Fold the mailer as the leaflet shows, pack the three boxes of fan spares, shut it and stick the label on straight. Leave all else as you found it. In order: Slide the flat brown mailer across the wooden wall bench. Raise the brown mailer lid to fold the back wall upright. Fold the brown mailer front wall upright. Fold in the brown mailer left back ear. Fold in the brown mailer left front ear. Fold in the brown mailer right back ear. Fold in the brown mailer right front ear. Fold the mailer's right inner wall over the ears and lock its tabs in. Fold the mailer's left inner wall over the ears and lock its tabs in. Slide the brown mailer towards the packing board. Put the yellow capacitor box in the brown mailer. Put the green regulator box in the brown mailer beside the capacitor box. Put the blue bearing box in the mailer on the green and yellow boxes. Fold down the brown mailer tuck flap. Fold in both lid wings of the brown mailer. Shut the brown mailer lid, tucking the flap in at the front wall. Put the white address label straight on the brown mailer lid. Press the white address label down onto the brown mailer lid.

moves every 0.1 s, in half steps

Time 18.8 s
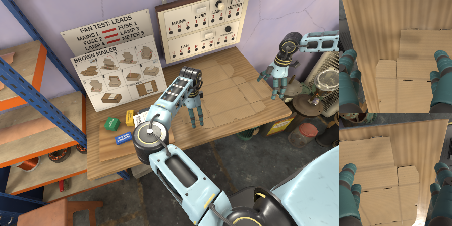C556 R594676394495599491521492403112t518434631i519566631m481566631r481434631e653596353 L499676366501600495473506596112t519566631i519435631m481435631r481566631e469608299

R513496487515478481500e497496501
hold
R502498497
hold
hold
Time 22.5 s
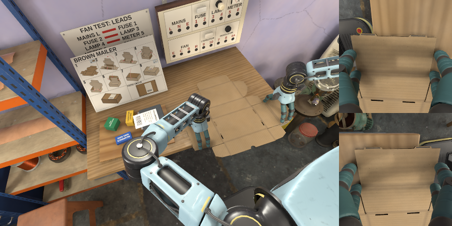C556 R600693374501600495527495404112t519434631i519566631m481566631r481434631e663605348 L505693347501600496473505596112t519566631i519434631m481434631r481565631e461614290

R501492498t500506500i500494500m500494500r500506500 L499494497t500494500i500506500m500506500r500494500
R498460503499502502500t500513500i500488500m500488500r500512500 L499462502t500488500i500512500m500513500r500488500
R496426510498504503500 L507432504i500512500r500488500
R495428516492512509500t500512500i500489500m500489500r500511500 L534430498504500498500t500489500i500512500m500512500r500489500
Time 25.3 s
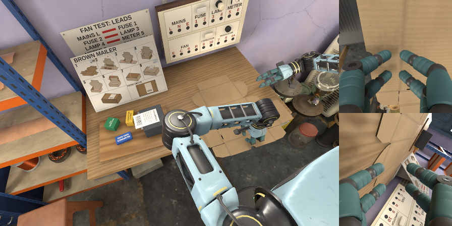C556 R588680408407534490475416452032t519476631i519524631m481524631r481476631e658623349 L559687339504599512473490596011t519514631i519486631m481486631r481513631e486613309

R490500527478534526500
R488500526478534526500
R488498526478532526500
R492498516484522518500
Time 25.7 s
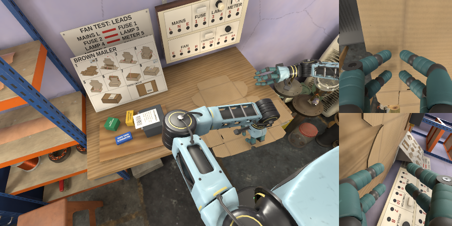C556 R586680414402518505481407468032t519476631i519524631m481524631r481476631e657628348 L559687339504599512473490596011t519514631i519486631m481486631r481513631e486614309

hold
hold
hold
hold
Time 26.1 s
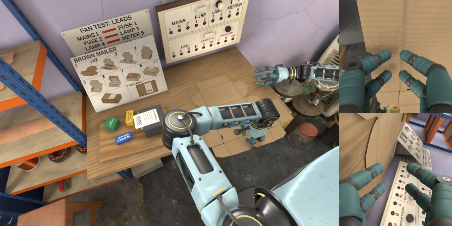C556 R585679415401514509484405473032t519476631i519524631m481524631r481476631e657629348 L559687339504599512473490596011t519514631i519486631m481486631r481513631e486614309

hold
L498514499
L499528497502500501500
L500538496508500503500
L500538493517500504500
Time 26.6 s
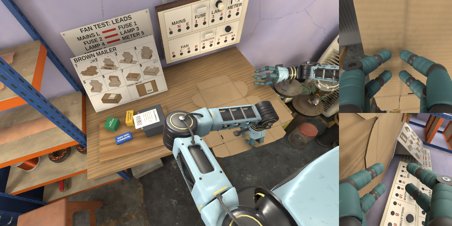C556 R585679415401514509484405473032t519476631i519524631m481524631r481476631e657629348 L559691339504599513473489596011t519514631i519486631m481486631r481514631e487615309

L500536493526500507500
R493498496 L500530493531500508500
R473498490 L502520494523500505500
R447498483 L500510496
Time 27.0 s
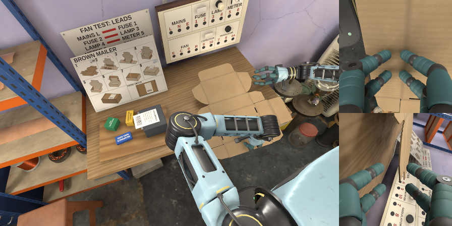C556 R584679415401514509484405473032t519476631i519524631m481524631r481476631e657629348 L559696338499596528474473593012t519514631i519486631m481486631r481514631e489617310

R430500476
R424500475
R424500475e483504508
R428498475e483500508
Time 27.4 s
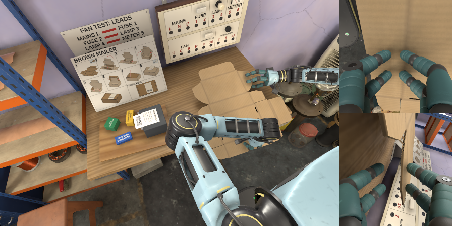C556 R572680411401514509484405473032t519476631i519524631m481524631r481476631e655630348 L559697338499596529474472592012t519514631i519486631m481486631r481514631e489617310

R450498482
R474498488
hold
hold
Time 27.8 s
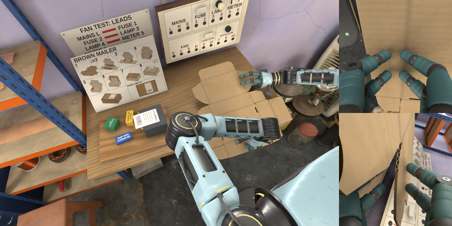C556 R565680409401514509484405473032t519476631i519524631m481524631r481476631e654630349 L559697338499596529474472592012t519514631i519486631m481486631r481514631e489617310

hold
Rt500510500i500490500m500490500r500510500 L500468496494500498500
Rt500508498i500488497m500488497r500512497 L501440498490500496500
R499498497503500502500t500504500i500497500m500497500r500503500 L502428515495500497500
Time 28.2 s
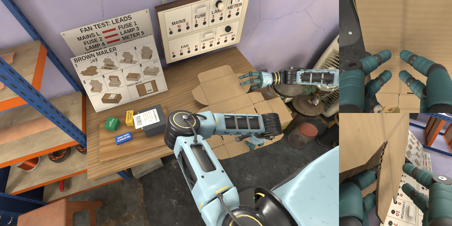C556 R565680409401514509484405473017t519483630i519516630m481516630r481483630e654630349 L559691338500597526473475593012t519514631i519486631m481486631r481514631e488615310

R499498497506500502500t500504500i500497500m500496500r500496500 L502438537503500499500
R499500497508500503500t500507498i500490497m500490497r500510497 L504454560513502501500
R499500497508500503500t500520491i500471485m500471485r500530485 L506466575519502503500
R499500497511500502500t500529482i500459470m500459470r500545469 L505476581522502502500
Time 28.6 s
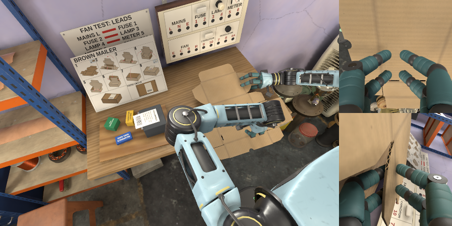C556 R565680409401512510485406469000t519492627i519506627m481505626r481491627e654631349 L560683349500595533474468591012t519514631i519486631m481486631r481514631e489611311

R500498496512500503500t500523486i500467475m500467475r500536474 L503482580522500502500
R502498494518500505500t500516492i500475484m500476485r500529482 L501500562518500502500
R502496489525500506500t500511495i500482490m500484491r500521488 L498520544512500500500
R501494487529500507500t500507497i500487494m500489495r500517492 L494538527
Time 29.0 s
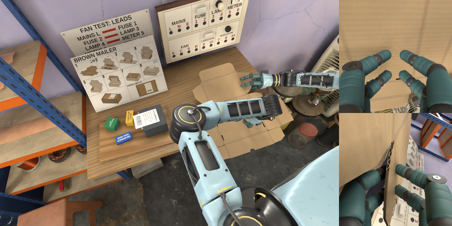C556 R566680409401509511488409460000t519493627i519506627m481504626r481491628e654632348 L560683359499591540475461588012t519514631i519486631m481486631r481514631e492611312

R502492485531500508500t500506497i500488494m500490495r500516492 L494544520
R504490483532498509500t500504499i500490496m500493497r500513494 L492544516
R505488482535496508500t500503500i500492497m500495498r500512495 L494538513
R505482477539492506500t500501500i500493498m500497499r500510496 L496526507
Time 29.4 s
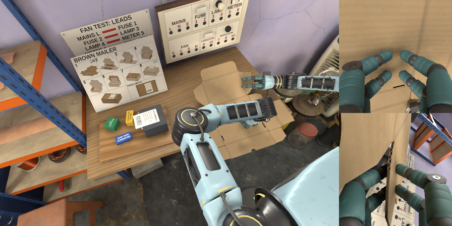C556 R567678406401501511493419441000t519491629i519507628m481505627r481491629e655635346 L560690363499591541475460588009t519514631i519489629m481486631r481514631e493615312

R505478474541488503500t500501500i500496499m500499500r500507498
R506476473543484499500t500499500i500499500m500502501r500504499 Li500495503
R506472473542482498500t500498500i500502500m500504501r500501499
R507470471542482498500t500497501i500504501m500506502r500500499 Li500493504
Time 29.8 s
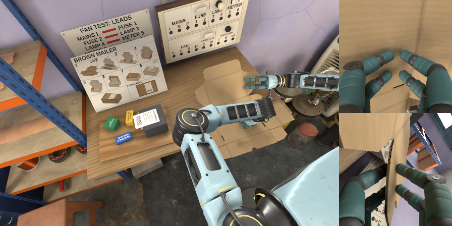C556 R568674402400500503498434425002t519490629i519508628m481507628r481490629e658634345 L560691363499591541475460588007t519514631i519491629m481487631r481514631e494616312

R507470471542482498500i500505502r500499501 L497506501i500492504m500499501
R506472468543480496500t500499500i500502500m500502500r500501500 Li500491505
R506476468543480496500t500503499i500495498m500495498r500507498 Li500490505m500498501
R507478467543480496500t500506497i500491496m500491496r500511495 Li500489505
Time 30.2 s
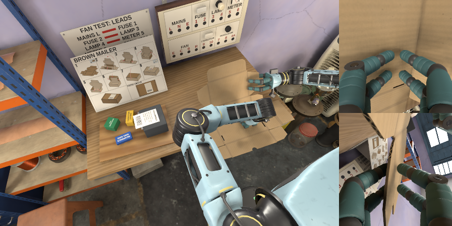C556 R569670396400502492506455411006t519488630i519510629m481510629r481487630e660631345 L560691363499591541475460588007t519514631i519491629m481487631r481514631e494616312

R508480465542482494500t500508497i500488495m500488495r500515494 Li500488505
R509482463540482493500i500492497m500492497r500512495 Li500487505
R509484463541482491500t500506497i500489494m500492496r500514493 Li500486505
R510486462541482491500t500515491i500475483m500479486r500527483 Li500485505
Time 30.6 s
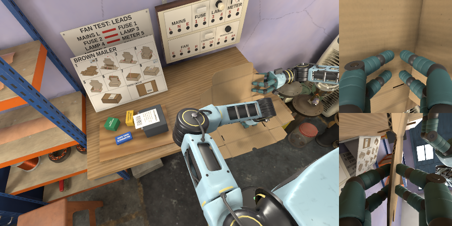C556 R571666390402510482516481403000t519492628i519507628m481505627r481491628e664627343 L560691363499591541475460588007t519514631i519490630m481486631r481514631e494616312

R509488460541482491500t500523484i500466471m500469474r500537471 Li500484505
R510490459543482489500i500466471m500469475 Li500483505
R511492457542482486500i500466471m500470476 Li500482505
R509494456543482485500 Li500481505m500498500
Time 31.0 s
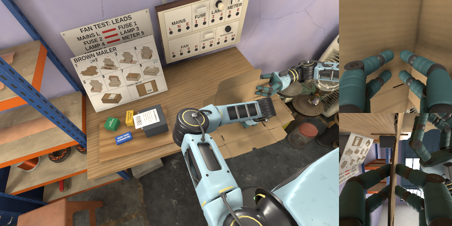C556 R573665382405520476525505403000t519493628i519505628m481503625r481492627e668623341 L560691363498591541475460588008t519514631i519490630m481486631r481514631e494616312

R510496459540484483500m500471477 Li500481505
R506498468527488487500m500472478 Li500480505
R504498483515494491500 Li500479505
Lm500500501
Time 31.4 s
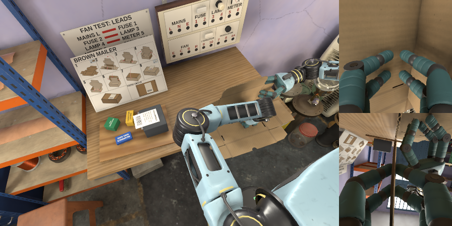C556 R575665378407527474531518407000t519493628i519505628m481503625r481492627e672620339 L559691364498591541475460588008t519514631i519489630m481485631r481514631e494616312

Rm500472479 Li500478505m500501500
Li500478505
L494506494i500477505
R498500496i500466470m500472480 L478486472
L455468448498500496500i500476505e441472481
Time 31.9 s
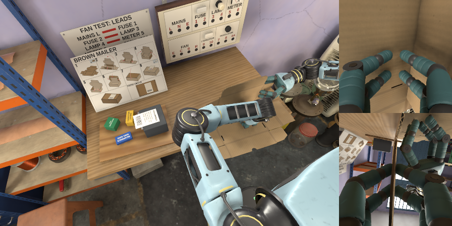C556 R575665378407526474531518407000t519493627i519505628m481503625r481492627e672620338 L559690363498591541475460588012t519514631i519486631m481486631r481514631e492615312

R499500494504500493500 L424466433494502494500e407464464
Re502488501 L403474433489502491500i500488502e392470450
R499502494506500494500 L390484434488502490500i500510498e385476431
L386488437486502489500i500518497e388478419
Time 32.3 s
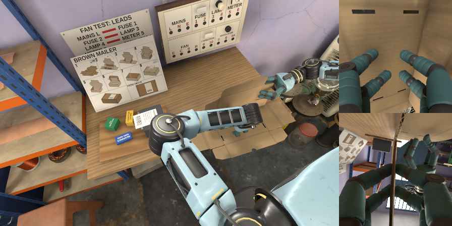C556 R574664377407527474531518407000t519493627i519505628m481503625r481492627e672619338 L544686352503593538474464590030t519514631i519467635m481486631r481514631e475610303

R500504496506500494500i500466468m500472481 L383492437486502489500i500518496
L383492437485502490500
R500502496 L383490437485500490500i500506498
R500502493508500495500 L386492437485500490500e427484387
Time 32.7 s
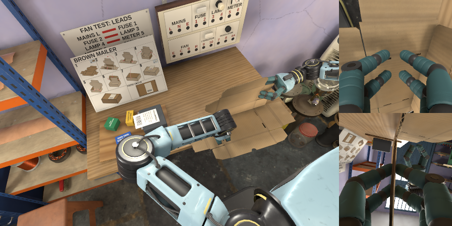C556 R575664377407527474531520407000t519493628i519505628m481504625r481492627e673620338 L524684341510595530473473593013t519514631i519485631m481486631r481514631e457607286

R505508482518502497500 L391490444483502489500
R509514468531502501500 L400486455480502490500
R512520455538502503500m500473482 L425480488473502490500
R512522451542500505500 L451470521466500490500
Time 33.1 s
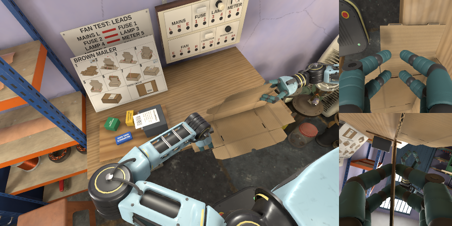C556 R576665372406527479530533410000t519493628i519505628m481504625r481492627e676617335 L507682333516597520473485595012t519514631i519486631m481486631r481514631e449605269

R511528453542500505500 L472462551460500489500
R512532455542502505500 L485458564458500487500
R514538456540502504500 L492458568456500486500
R514544456540502504500i500468472m500470476 L494460565460500489500
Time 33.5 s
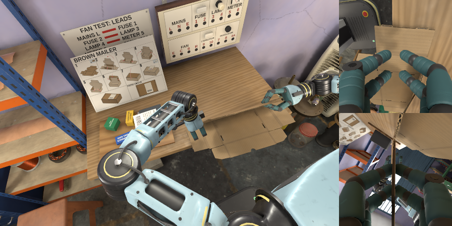C556 R578668364404524485527556422000t519492628i519505628m481504625r481492627e680615330 L503675342523597495473511596011t519514631i519486631m481486631r481514631e454603281

R514550459538504503500 L496472547472500492500
R513544461536502504500 L498486525486500496500
R510530469525502502500 L500494504
hold
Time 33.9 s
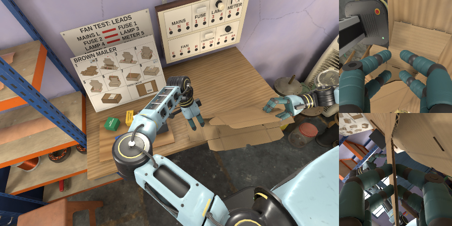C556 R580675358403523491523573436000t519491627i519504627m481505626r481493628e681615327 L503672348527595483474525593011t519514631i519486631m481486631r481514631e459603288

Ri500469474m500468474
hold
hold
hold
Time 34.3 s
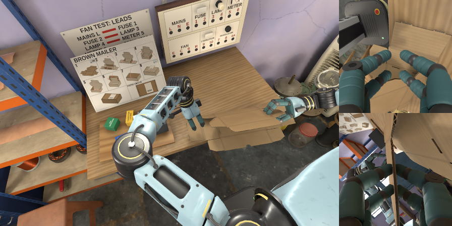C556 R580676357403523492523574437000t519491627i519504627m481505626r481493628e681615327 L503672348527595483474524593011t519514631i519486631m481486631r481514631e459603288

hold
hold
hold
R499506502497492498500 L473494516500508500500
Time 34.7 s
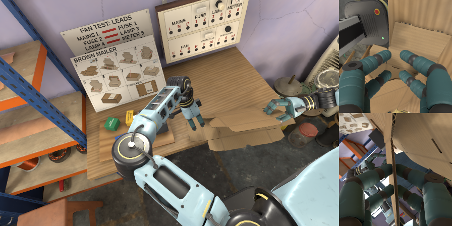C556 R580676357403523492523574437000t519491627i519504627m481505626r481493628e681615327 L503672348527595483474524593011t519514631i519486631m481486631r481514631e459603288

R494506506497484498500 L445490534500516500500
R492504509497478498500t500523486i500470474m500467473 L425486547500522500500
R490504512497478498500 L424488549500524500500
R493504507498484499500 L445490534
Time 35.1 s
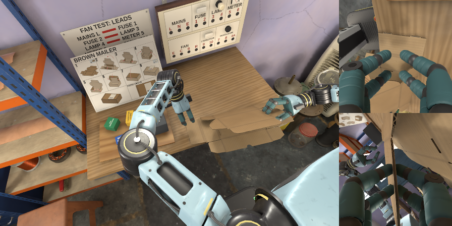C556 R579676358405524481530574440000t519492627i519504627m481505626r481493628e679618330 L492670355525595480484525596011t519514631i519486631m481486631r481514631e462604292

hold
hold
Rm500467472
L498500499
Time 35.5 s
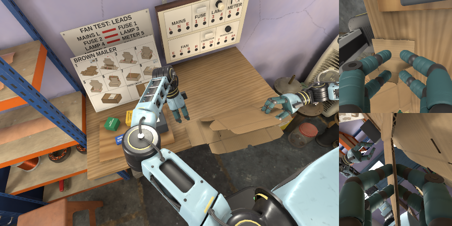C556 R579676359405524478532574441000t519492627i519504627m481505626r481493628e678619331 L488669357524595479487524596011t519514631i519486631m481486631r481514631e464604294

L504502500
L540506509495500504500
Ri500470475m500466471 L581512518490498505500
L611518526486496507500
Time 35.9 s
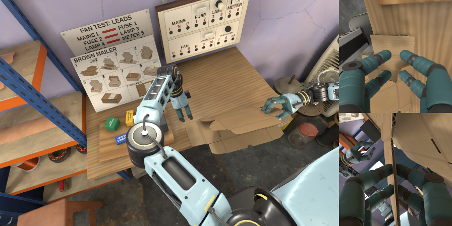C556 R579676359405524478532574441000t519492627i519504627m481505626r481493628e678618331 L494670359523595477487527595011t519514631i519486631m481486631r481514631e467605297

L621520530486494507500
L622520528486494507500
L619520526486496507500
L612524522487496506500
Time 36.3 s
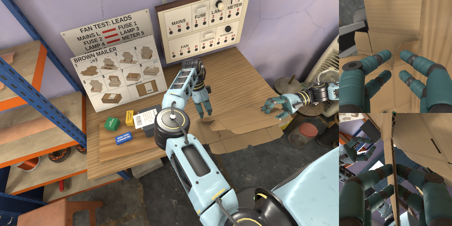C556 R579676359405524478532574441000t519492627i519504627m481505626r481493628e678619331 L512673363520593469483534592011t519514631i519486631m481486631r481514631e484608309

L602526515490496505500
L584534502
L565538492
Rt500522487m500466469 L541538484
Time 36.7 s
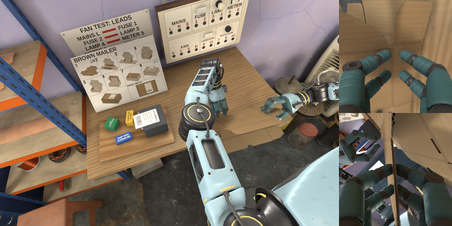C556 R579676359405524478532574441000t519492627i519504627m481505626r481493628e678619331 L530678366517592464480539590011t519514631i519486631m481486631r481514631e499613313

R497504498 L524532482
R498506496 L511526483
R498508496 L504522486500500500500i500498501
R499510494 L501524487i500495503
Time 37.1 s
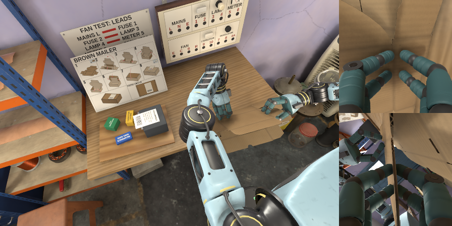C556 R579677359405524478532574441000t519492627i519504627m481505626r481493628e678619331 L534682363517592464480539590007t519514631i519490629m481487630r481514631e498614313

R499512494 L501526487i500494504
L502526489i500492505
Li500490505m500497502
Li500489506
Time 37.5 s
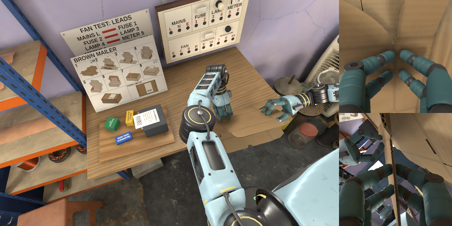C556 R579678358405524478532575442000t519491627i519504627m481506626r481493628e678619331 L534683362517592463480540590006t519514631i519492628m481488630r481514631e499615313

Li500487506m500496503
Li500486507m500495503
Rt500522488i500471476m500465468 Li500485507
Li500484507
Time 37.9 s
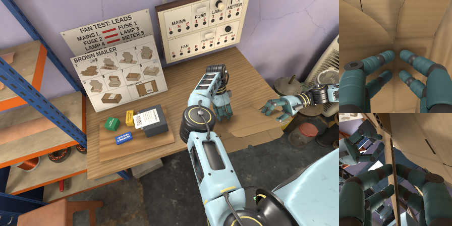C556 R579678358405524478532574442000t519491627i519504627m481505626r481493628e678619331 L534683363517592463480540590007t519514631i519491629m481487630r481514631e499615313

L500520493i500483507m500495503
L499516494i500482507
R499500502 L493498503m500497502
R496498502497500498500 L484472514t500505500i500482502m500493500r500506500
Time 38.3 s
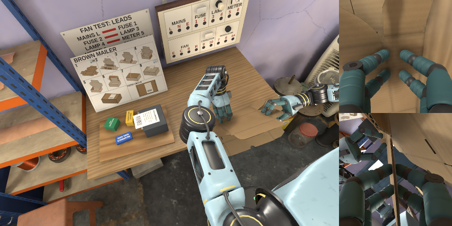C556 R579678358405523477532574441000t519491628i519504627m481505626r481493628e678619331 L534684363517591463480540590015t519514631i519483633m481484633r481514631e499615313

R496496502 L465458513506500499500t500514500i500473500m500486499r500514500
R496496502 L445454508511498498500i500484497m500488498
R498496503 L419464493517498496500i500499497m500492499r500510500e407458474
L399474480519498496500i500508497m500498499e386460456
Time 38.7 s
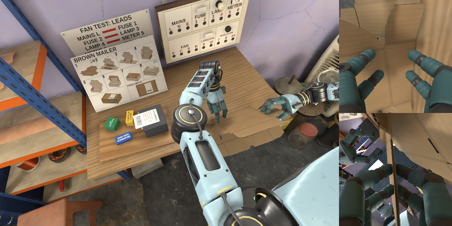C556 R579677359406523477533574441000t519491628i519504627m481505626r481493628e678619331 L526678365518593469479535591048t519527631i519463633m481472632r481526631e490610311

R497498501 L386480470520498494500i500509499
L386488470522496495500i500506499
L400508481524496496500
L418532498524498496500
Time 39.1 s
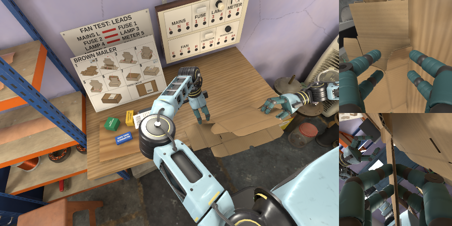C556 R578676359406523477533574441000t519491628i519504627m481505626r481493628e678619331 L509676361521596480479524595041t519528631i519471632m481472631r481528631e470605300

L443558511521500497500
L464574520518500497500
L481572514514500500500
L493558503
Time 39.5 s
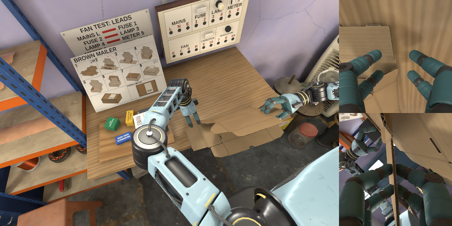C556 R578676359406523477533573441000t519491628i519504627m481505626r481493628e678619331 L499687364523597493479512597040t519528631i519472631m481472631r481528631e467611297

L500536486
Ri500471477m500465467r500535471 L505518474
L503506476
L504506483
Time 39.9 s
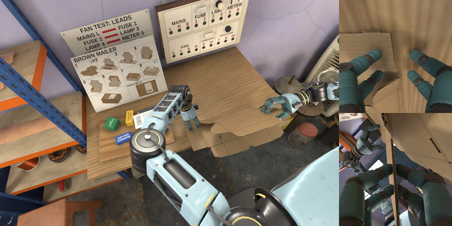C556 R578676359406523477533574441000t519491628i519504627m481505626r481493628e678619331 L500691361522597496479509597041t518529631i519472631m481472631r481528631e465612295

hold
hold
R494490513485502493500 Lt500498500
R488478526471502486500
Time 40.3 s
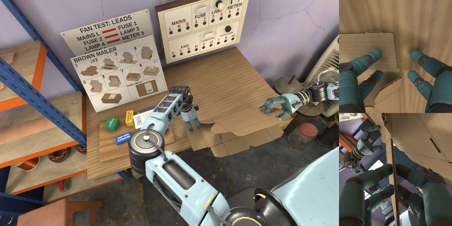C556 R578676359406523476533572439000t519491628i519504627m481505626r481493628e678619331 L500691361522598496478509597041t518530631i519472631m481472631r481528631e465612295

R484468537462502481500 Lt500497500
R481466538458500480500
R480468539458500480500
R480470539458500480500
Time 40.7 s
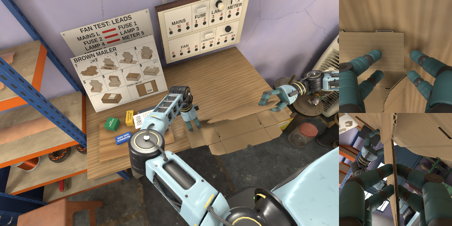C556 R576670366408527470540552425000t519492627i519504628m481505626r481493628e675620335 L500691361522598496478509597041t518529631i519472631m481472631r481528631e465612295

R479474541459502479500 Lt501497500
R478478543459502479500
R478482543459502479500
R476484544459500479500t500516492i500476483m500471477r500528480e449504546 Lt500497500
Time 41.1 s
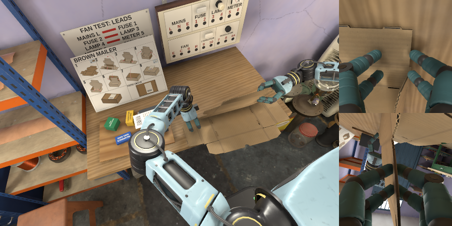C556 R573667372411529464544531416000t519492628i519504628m481505626r481493628e669621341 L500691361522598496478509597040t519528631i519472631m481472631r481528631e465612295

R474488545459500479500t500506498i500491496m500489494r500511495e444502547
R474492545461500480500t500499500i500501500m500501500r500499500
R475494546462502478500t500497499i500503499m500503500r500497500
R478498543464502479500t500496499i500504499m500504500r500495500 Lt500498500
